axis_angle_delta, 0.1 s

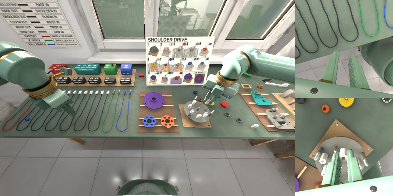R 505 -300 114, -1 0 -100, -63 -78 1, 14. L 416 304 158, 0 1 -100, -52 -85 0, 20. Base. Head 0 51. Camera 213 0 494, 63 0 -78, 0 -100 0

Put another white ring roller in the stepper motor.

right position: 0.8 1.5 -0.2; rotation: 0.71 -0.70 0.12 0.3; gripper: 1.1
left position: 0.0 0.0 0.0; rotation: -0.23 -0.88 0.42 0.1
base: 0.0 0.0 0.0
